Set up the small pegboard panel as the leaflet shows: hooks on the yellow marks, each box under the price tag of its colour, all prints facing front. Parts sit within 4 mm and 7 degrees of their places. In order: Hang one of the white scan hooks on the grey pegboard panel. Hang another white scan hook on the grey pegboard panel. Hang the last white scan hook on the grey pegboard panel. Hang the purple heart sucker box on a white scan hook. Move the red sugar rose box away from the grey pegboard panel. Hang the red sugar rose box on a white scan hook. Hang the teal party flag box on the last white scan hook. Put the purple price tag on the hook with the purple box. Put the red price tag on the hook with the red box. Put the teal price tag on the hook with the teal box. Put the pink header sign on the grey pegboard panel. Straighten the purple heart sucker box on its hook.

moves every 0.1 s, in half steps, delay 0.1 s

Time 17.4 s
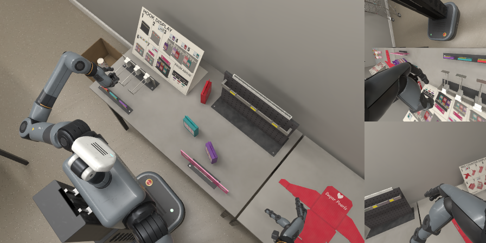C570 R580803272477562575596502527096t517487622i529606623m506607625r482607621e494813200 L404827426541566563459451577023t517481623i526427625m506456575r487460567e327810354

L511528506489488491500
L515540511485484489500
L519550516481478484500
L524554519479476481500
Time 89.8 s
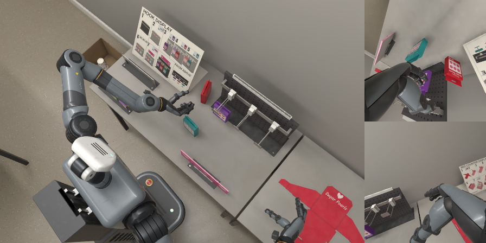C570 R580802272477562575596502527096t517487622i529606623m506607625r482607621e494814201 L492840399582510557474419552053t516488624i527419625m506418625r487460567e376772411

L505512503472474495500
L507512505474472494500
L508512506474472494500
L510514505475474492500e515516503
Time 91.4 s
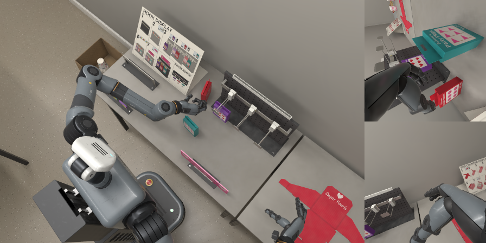C570 R580802272477562575596502527096t517487622i529606623m506607625r482607621e494814201 L502858405536549579413486548053t516488624i527419625m506418625r487460567e386800408

L513520502487488488500e508524491
L508512501493494492500
L503506500497498497500
L501500502499500498500
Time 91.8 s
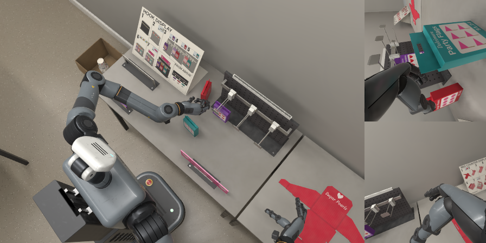C570 R580803272477562575596502527096t517487622i529606623m506607625r482607621e494814201 L505863406534553578409499541053t516488624i527419625m506418625r487460567e387806405

hold
L500500500
hold
hold
L505508512
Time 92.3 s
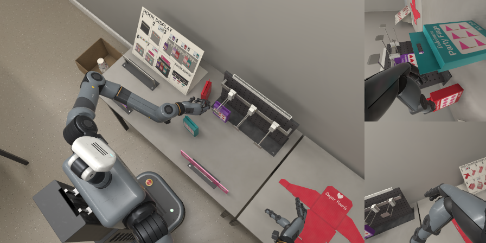C570 R580802272477562575596502527096t517487622i529606623m506607625r482607621e494814201 L505863406534553577409500541053t516488624i527419625m506418625r487460567e387806405

L511516525
L514522535
L516526537500502500500
L516524534
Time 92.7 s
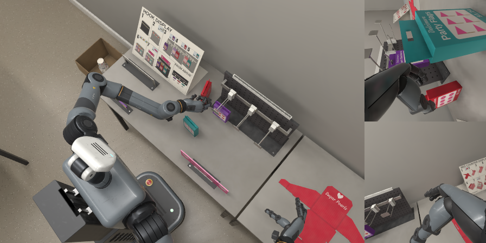C570 R580802272477562575596502527096t517487622i529606623m506607625r482607621e494814201 L508867412534553577409500541053t516488624i527419625m506418625r487460567e389807405

L513520531t500496500i500502500m500503500
L511516525t500494500i500505500m500505500
L509514519m500505500
L505508512t500496500i499506500m500505500
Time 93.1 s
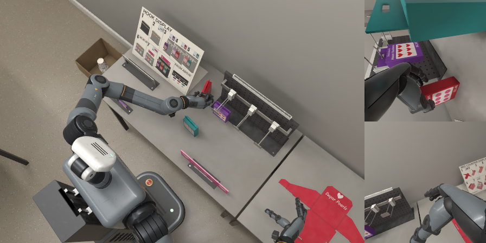C570 R580802272477562575596502527096t517487622i529606623m506607625r482607621e494814201 L511871418535553577409500541046t517484624i526422625m506422625r487460567e391810403

Lt500496500i499506500m500505500
Lt500496500i499507500m500505500
Lt500496500i499507500m500505500
Lt500495500i499507500m500505500
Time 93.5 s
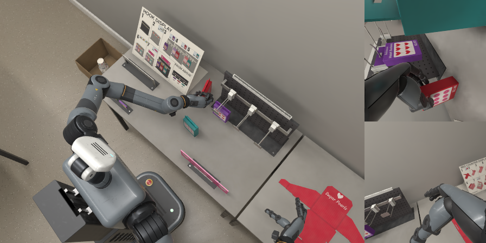C570 R580802272477562575596502527096t517487622i529606623m506607625r482607621e494814201 L511872419535553577409500541034t517480624i526430625m506428625r487460567e392811403

Lt500495500i499507500m500505500
Lt500494500i499507500m500505500
Lt500499499i500502499m500505500
Lm500505500
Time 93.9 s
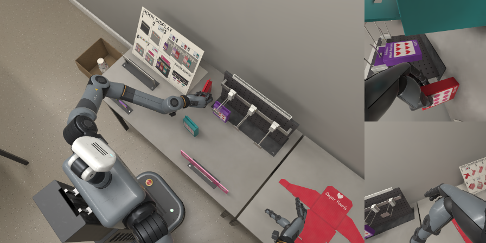C570 R580802272477562575596502527096t517487622i529606623m506607625r482607621e494814201 L511872419535553577409500541025t516476624i525436626m506434625r487460567e392810403

Lt501492498i499507498m500502499
Lt502482497i499511498m500504498r500500498
Lt502474493i499514496m500508496r500500497
L500496500t503473492i499515495m500510496r500500497
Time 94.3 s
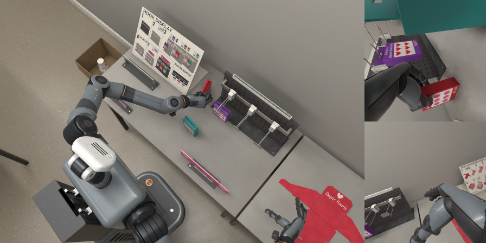C570 R580802272477562575596502527096t517487622i529606623m506607625r482607621e494814201 L511872419535553577409500541023t516475624i525437625m506436625r487460566e392810403

L499480498r500500497
L493462495502500499500i499516495r500500497
L476448484503494495500r500500497e472472514
L454440471505490490500
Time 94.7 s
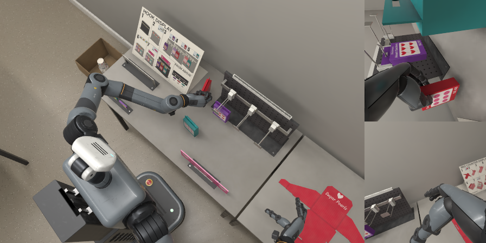C570 R580803272477562575596502527096t517487622i529606623m506607625r482607621e494814201 L510867418535552578409500541022t516474624i525437625m506436625r487460562e391808404

L435444458506484489500m500510495r500500497
L423452448506480489500
L419464437505478490500e458506488
L421476430505476493500m500510496r500499498e468516485
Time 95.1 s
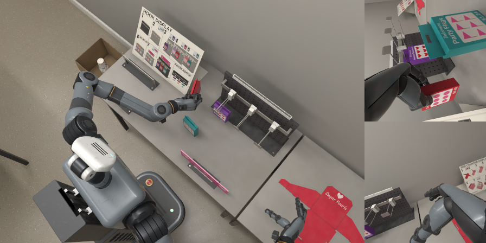C570 R580802272477562576596502527096t517487622i529606623m506607625r482607621e494814201 L495855408529547583405506530022t516475624i525437626m506436624r487460559e380805405

L423488426503474495500e479532479
L427496425500474497500e485542473
L436506429500476500500r500498499e492548470
L445510434498480501500e498548467
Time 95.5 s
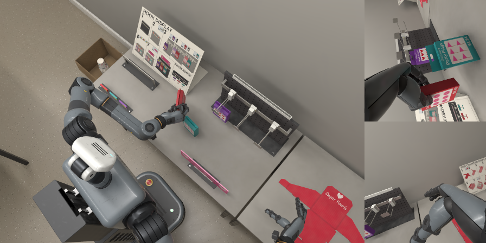C570 R580802272477562575596502527096t517487622i529606623m506607625r482607621e494814201 L479852393515546588401509512022t516475624i525437626m506436624r487459557e374810401

L461512449497486503500e499538474
L474510467497490503500e503526482
L483510478498492501500
L486508481498494501500
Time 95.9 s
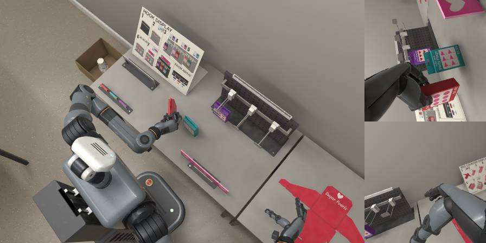C570 R580803272477562576596502527096t517487622i529606623m506607625r482607621e494814201 L471855383506548588400508503022t516475624i525437626m506436624r486457556e373818396

L478514471497492503500
L469522455495488504500
L461532446495486507500
L460538445494484508500
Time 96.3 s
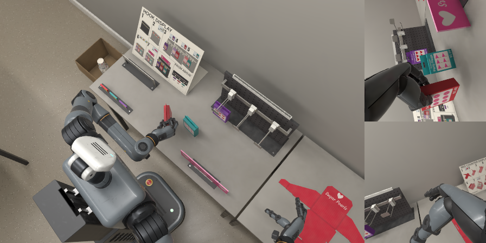C570 R580802272477562575596502527096t517487622i529606623m506607625r482607621e494814201 L465858376499550587400506495022t516475624i525437626m506436624r486457556e374823391

L468534457494486508500e505532466
L479524473497492508500
L491514487498496504500
L496508495
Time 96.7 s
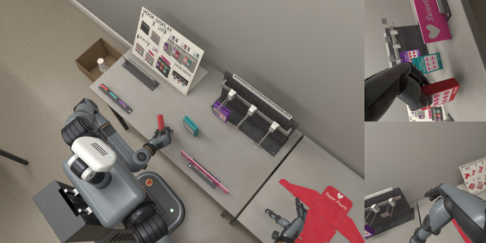C570 R580802272477562575596502527096t517487622i529606623m506607625r482607621e494814201 L459865367489552584401500487022t516475624i525437626m506436624r486457556e374830384

L499502498
hold
hold
L500508497497500500500
L500518494496500498500
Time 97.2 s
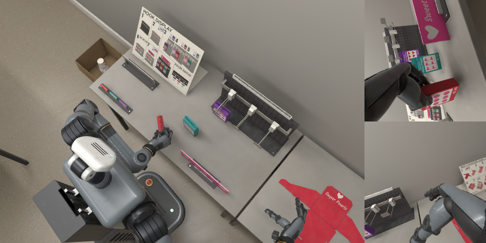C570 R580802272477562575596502527096t517487622i529606623m506607625r482607621e494814201 L458866367489553584401500487022t516475624i525437626m506436624r486457556e374831383

L500522494495502497500
L502520496495502497500
L500518497496500498500
L500514500
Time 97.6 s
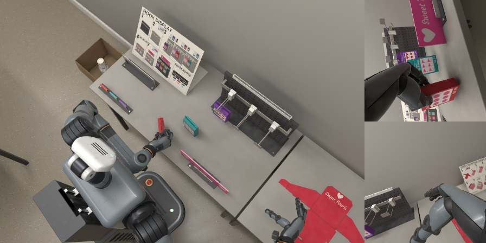C570 R580802272477562575596502527096t517487622i529606623m506607625r482607621e494814201 L459870366490556582401502487022t516475624i525437626m506436624r486457556e373831382

L500508500
hold
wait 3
Rr501492501
Rr503463497
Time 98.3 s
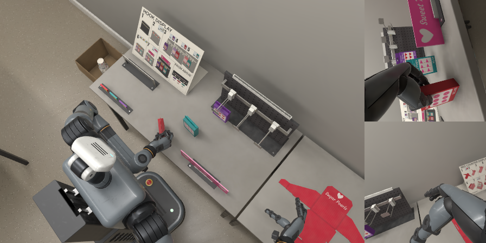C570 R580802272477562575596502527096t517487622i529606623m506607625r482607621e494814201 L459872366490557582401502487022t516475624i525437626m506436624r486457556e373831382

Rr505438472
Rr504448451 Lt505475492
Rr501474456
hold
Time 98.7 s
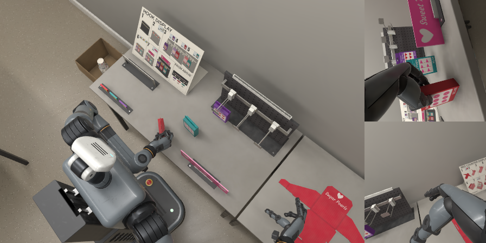C570 R580802272477562575596502527096t517487622i529606623m506607625r487545594e494814201 L459872366490557582401502487022t516475624i525437626m506436624r486457556e373831382

Rr500499493
Rr500500495
Rr500501496 Lt502487497i499508497m500505498
Lt499500500i500501500m500501500
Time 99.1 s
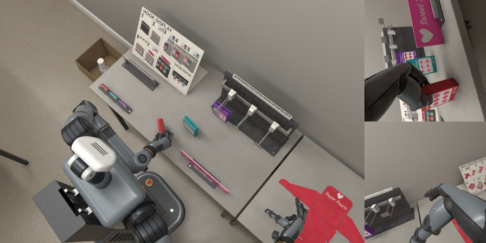C570 R580802272477562575596502527096t517487622i529606623m506607625r487540570e494814201 L459872366490557582401502487022t517474624i525437626m506436624r486457556e373831382

Rr500500499 Lt500501500i500499500m500499500
Lt500501500i500498500m500498500
Lt501501500i500498500m500498500
Lt500502500i500498500m500497500
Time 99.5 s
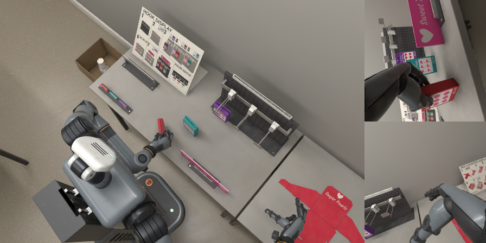C570 R580802272477562575596502527096t517487622i529606623m506607625r487540567e494814201 L459872366490557582401502487026t517477624i525435626m506434624r486457556e373831382

Lt500507499i501490499m500492500r500501504
Lt500508500i501489499m500491500r500503506
Lt500504500m500493500r500503507
Li500497500r500501505
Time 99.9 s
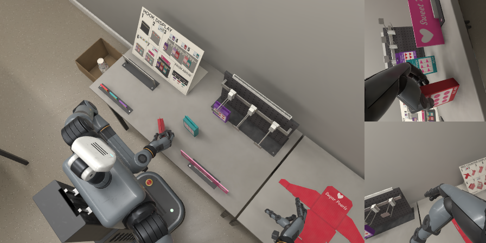C570 R580802272477562575596502527096t517487622i529606623m506607625r487540567e494814201 L459872366490557582401502487040t517483623i526426625m506427625r487459560e373831382

Lt500499500r500500504
Lt500499500
R494500508501500502500t500505501i500496501m500495500 L499494493t500501500i500498500m500497500r500500502
R484502524503500503500 L502484477t500502500
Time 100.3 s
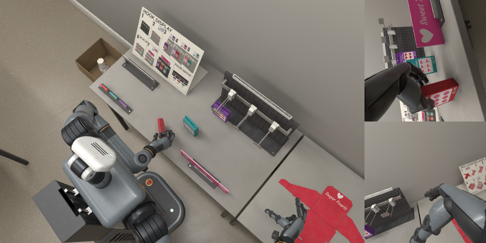C570 R580802272477562575596502527096t517487622i529606623m506607625r487540567e494814201 L459872366490557582401502487044t517484624i526423625m506424625r487460565e373831382

R471506543504500505500t500509502i499491501m500491500 L506472474t500505500i500495500m500495500
R459508562507500508500t500513501i499488500m500488500 L510458478501498502500
R449512576508500509500i499488500m500488500 L513450509503492500500
R443516584509500508500t500505499i499489500m500488500 L517450557504488499500
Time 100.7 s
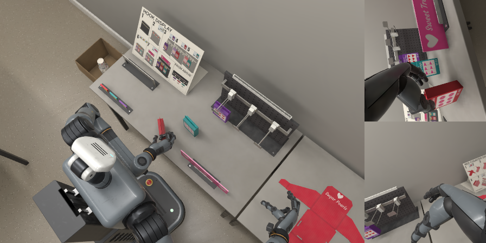C570 R574804281475558577596505527082t517497625i528595625m506597625r487540567e492815201 L460866361490556582401501487052t517487624i527419625m506419625r487460566e376834379

R438518585509500508500t500506499i500495500m500490500 L518454588504486499500
R434518586511498506500t500509500i500496500m500495500 L514454596506486498500
R432520580512496505500t500504500i500496500m500497500 L513452595506486495500
R429524577512496505500t500503500e478532517 L513452595506486495500
